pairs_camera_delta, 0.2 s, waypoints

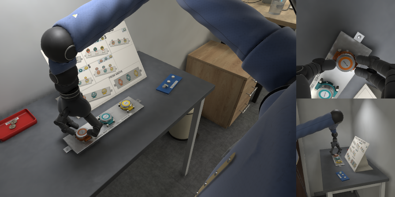R -244 126 768, 0 76 65, -97 -17 19, 42, tips 0 -33 158, 15 32 160, -15 32 160. Base. Camera 1511, 0 -76 -65

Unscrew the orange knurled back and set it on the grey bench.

position x=+0 y=+0 z=-1 rotation rx=+0.0 ry=+1.5 rz=+1.3 grip=+1 thumb thumb_x=+0 thumb_y=+0 thumb_z=+0 index index_x=+0 index_y=-1 index_z=+0 middle middle_x=+0 middle_y=-1 middle_z=+1 | base forward=+0 left=+0 turn_left=+0.0
